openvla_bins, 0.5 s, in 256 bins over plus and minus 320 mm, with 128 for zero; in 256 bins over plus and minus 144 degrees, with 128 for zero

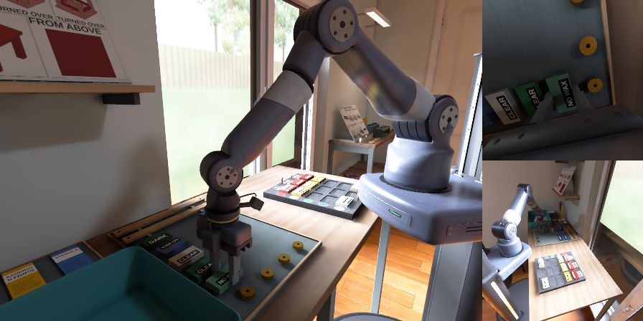R -34 237 547, 2 97 25, 78 14 -61, 39. Base. Camera 395, -1 -97 -24

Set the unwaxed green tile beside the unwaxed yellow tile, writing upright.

145 103 147 128 128 128 70 128 128 128
